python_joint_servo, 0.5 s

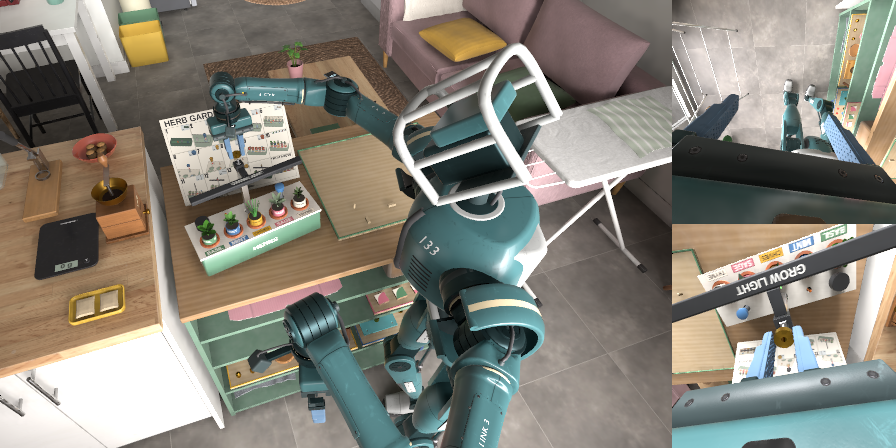R joints 97 55 -86 60 -92 99 -107, 542 -464 331, 1 -1 -100, 92 38 1, 24. L joints 113 64 -87 124 -68 104 -117, 340 250 396, 0 0 -100, 0 -100 0, 110. Torso joints 491. Base. Camera 319 583 1174, -3 -66 -75, -100 7 -2
right.servo_j([1.685, 0.958, -1.510, 1.055, -1.598, 1.727, -1.866])
right.gripper.move(0.024)
left.servo_j([1.971, 1.120, -1.517, 2.165, -1.187, 1.809, -2.045])
left.gripper.move(0.110)
torso.move(0.491)
base.move(0.000, 0.000, 0.000)

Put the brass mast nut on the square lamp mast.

right.servo_j([1.645, 0.977, -1.514, 1.097, -1.607, 1.672, -1.843])
right.gripper.move(0.000)
left.servo_j([1.970, 1.118, -1.517, 2.163, -1.187, 1.809, -2.046])
